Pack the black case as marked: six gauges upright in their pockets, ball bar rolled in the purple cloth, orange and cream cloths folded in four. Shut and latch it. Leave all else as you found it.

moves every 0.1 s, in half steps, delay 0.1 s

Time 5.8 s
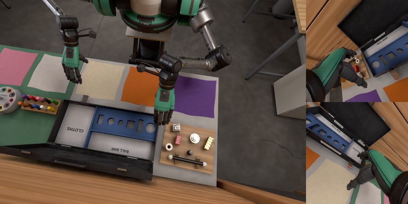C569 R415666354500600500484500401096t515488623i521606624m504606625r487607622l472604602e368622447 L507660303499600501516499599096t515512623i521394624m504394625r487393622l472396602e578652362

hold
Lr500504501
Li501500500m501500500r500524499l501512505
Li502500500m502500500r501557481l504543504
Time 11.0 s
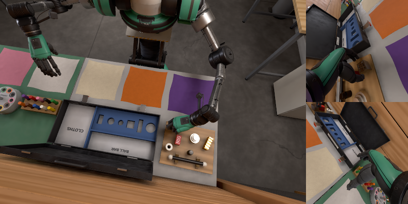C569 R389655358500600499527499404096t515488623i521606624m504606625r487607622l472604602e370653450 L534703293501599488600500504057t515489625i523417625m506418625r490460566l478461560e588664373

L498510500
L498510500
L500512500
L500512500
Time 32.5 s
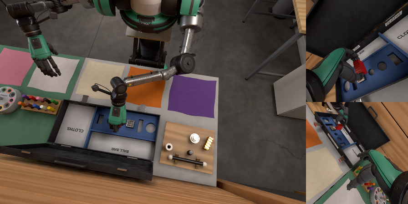C569 R389655358500600500527500404096t515488623i521606624m504606625r487607622l472604602e370652450 L453689298500600500519500598044t515483624i524424625m507424625r490457556l478458551e531657360

L401498526500496502500e420434506
L413506522500496502500e424442514
L434520519e436460517
L454532513e452478517
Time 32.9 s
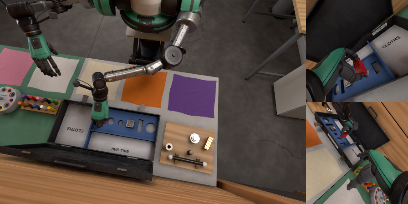C569 R389655358500600500527500404096t515488623i521606624m504606625r487607622l472604602e370652450 L434690303500600500517500599044t515483624i524424625m507424625r490457556l478458551e516646363

L466536509e460488517
L478536506e470496515
L490534502e484502510
L498526500e494506504
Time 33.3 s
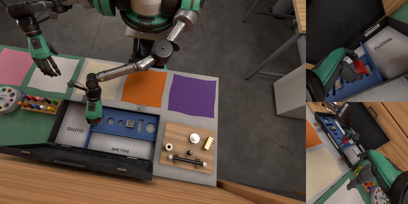C569 R389655358500600499527499404096t515488623i521606624m504606625r487607622l472604602e370652450 L428698305500600500517500599044t515483624i524424625m507424625r490457556l478458551e510644366

hold
hold
hold
hold
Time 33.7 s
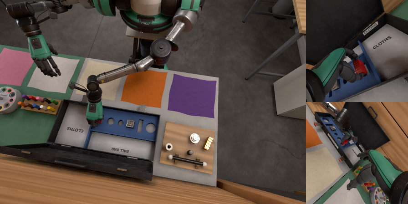C569 R389655358500600499527499404096t515488623i521606624m504606625r487607622l472604602e370652450 L427700305500600500517500599044t515483624i524424625m507424625r490457556l478458551e510645366

L500502502
L500506504
L500510504
L500510502
L500510500
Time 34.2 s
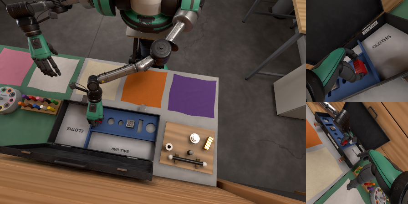C569 R389655358500600500527499404096t515488623i521606624m504606625r487607622l472604602e370652450 L427702306500600500517500599044t515483624i524424625m507424625r490457556l478458551e510646366

L500510500
L500512500
L500512500
L500510500
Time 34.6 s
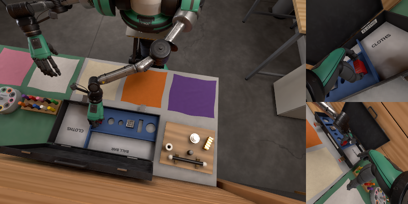C569 R389655358500600500527499404096t515488623i521606624m504606625r487607622l472604602e370652450 L427705306500600500517500599044t515483624i524424625m507424625r490457556l478458551e509647367

L500510500
L500510500
L502510500
L502506500
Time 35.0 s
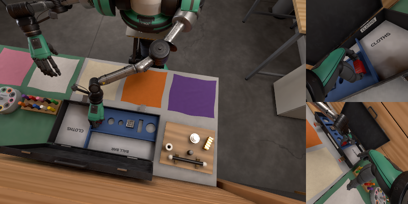C569 R389655358500600499527499404096t515488623i521606624m504606625r487607622l472604602e370652450 L427707306500600500517500599044t515483624i524424625m507424625r490457556l478458551e509648367

L502504500
L500504500
L500504500
L500504500
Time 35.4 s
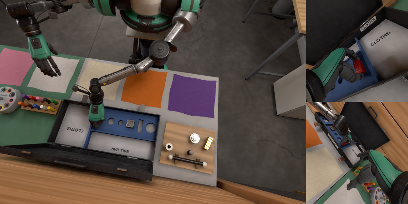C569 R389655358500600500527499404096t515488623i521606624m504606625r487607622l472604602e370652450 L427708305500600500517500599044t515483624i524424625m507424625r490457556l478458551e509649368

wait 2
L500500502t503472493i499514497m499513496
Lt501486498i499507499m500507499
Lt500501500i499500500m501500500
Li500499500m500499500
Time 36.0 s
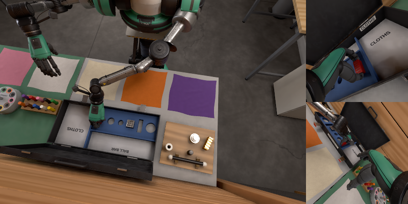C569 R389655358500600499527499404096t515488623i521606624m504606625r487607622l472604602e370652450 L427708306500600500517500599046t515485624i524424625m507423626r490457556l478458551e509649368

L500500500t500501500i500498500m500498500
Lt500501500i500498500m500498500
Lt500503500i500497500m500497500
Lt500505500i500495500m500495500r500502503l500501501
Lt500503500i500496500m500496500r500502506l501502505
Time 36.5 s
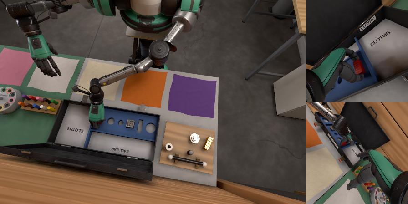C569 R389655358500600500527499404096t515488623i521606624m504606625r487607622l472604602e370652450 L427708306500600500517500599054t515488624i524419625m507419625r490458556l478459551e508649368

Lr500501505l501501504
Lr500500503l500501503
Lr500500502l501502503
Lr500500502l501502503
Lr500500502
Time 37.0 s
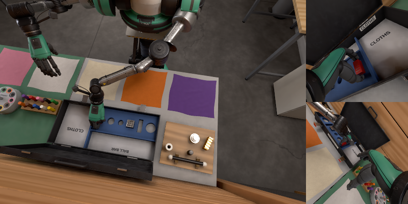C569 R389655358500600499527499404096t515488623i521606624m504606625r487607622l472604602e370652450 L427708306500600500517500599058t515490624i524417625m507417625r490459562l479462557e508649368

Lr500500502
Lr500500502l500499501
L500494500r500500502
L500474500l500499501
L504452500
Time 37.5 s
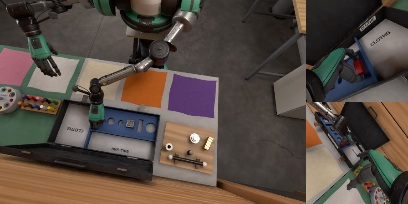C569 R389655358500600500527499404096t515488623i521606624m504606625r487607622l472604602e370652450 L427707306500600500517500599058t515490624i524417625m507417625r490459566l479461559e509648368

L516436494l500500501
L534436489t501499500i500501500m499501500
L556448479500504498500e567476461
L577466472500506498500t500499500
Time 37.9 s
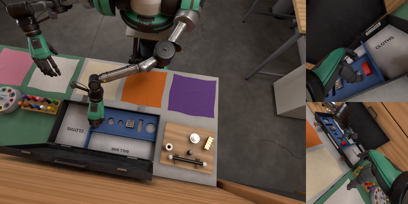C569 R389655358500600499527499404096t515488623i521606624m504606625r487607622l472604602e370652450 L433695303500600500518500598057t515489624i524418625m506418625r490459566l479461560e517644362

L589484466500510500500t500499500
L593492466502512500500
L595500466502514500500t500494500i500503500m500503500r500500499l500500499
L595500464502514500500t500498500i500501500m500502500r500501500l501500500e592500486
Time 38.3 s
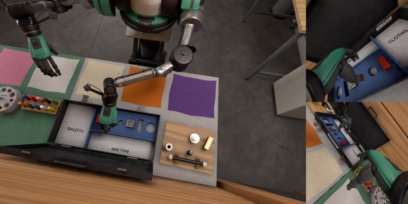C569 R389655358500600499527499404096t515488623i521606624m504606625r487607622l472604602e370652450 L451693296500600500525500597054t515488624i524419625m506418625r490459566l478461559e536644355

L595500464500514500500t500493499i500504499m500504499r500500499l500500499
L595498464500514498500t500501500i500501500m501500500r500500501l500500501
L595498466500514500500
L595498464502514500500t500502500m500499500
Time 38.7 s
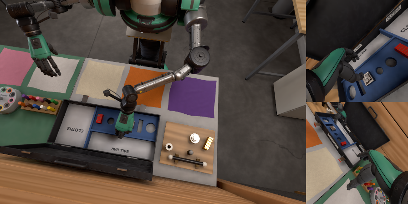C569 R389655358500600499527499404096t515488623i521606624m504606625r487607622l472604602e370652450 L470693289500600499535500594050t515485624i524421625m507420625r490460566l478461560e554645354

L595498464500514500500
L593498464500514500500t500499500i500501500m500501500e564496511
L595500466500514500500e562494513
L595498464500512500500t500499500
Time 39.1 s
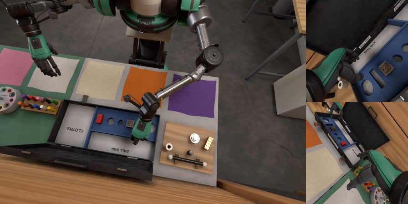C569 R389655358500600499527499404096t515488623i521606624m504606625r487607622l472604602e370652450 L489692281500600499544501590049t515485624i524421625m506421625r490460566l478461560e567644356

L595500464500512498500m500501500
L595498464500514498500t500499500
L591502466500514500500i500501500m500501500
L585506468500510500500
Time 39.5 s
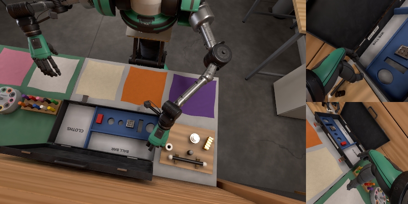C569 R389655358500600499527499404096t515488623i521606624m504606625r487607622l472604602e370652450 L507692274500600499552500585048t515484624i524422625m507422625r490460566l478461560e575645359

L569518474500506500500
L552528479
L544536481
L538532483
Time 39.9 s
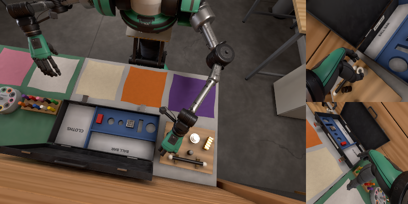C569 R389655358500600499527499404096t515488623i521606624m504606625r487607622l472604602e370652450 L519697269500600499554501584047t515484624i524422625m507422625r490460566l478461560e578647361

L524522491
hold
hold
hold
